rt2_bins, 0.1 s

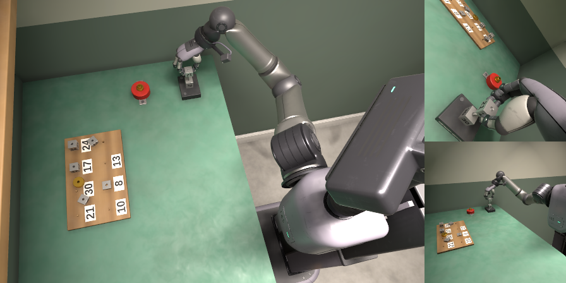R 267 -520 101, 0 0 -100, 100 -3 0, 19, tips 12 23 104, 20 54 105, 5 55 105, -9 36 47. Base. Camera 367 80 902, -13 -39 -91, -97 23 5

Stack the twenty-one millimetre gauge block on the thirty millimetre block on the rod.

0 128 128 126 128 128 128 241 128 128 128 128 128 128 128 128 128 128 129 127 128 128 128
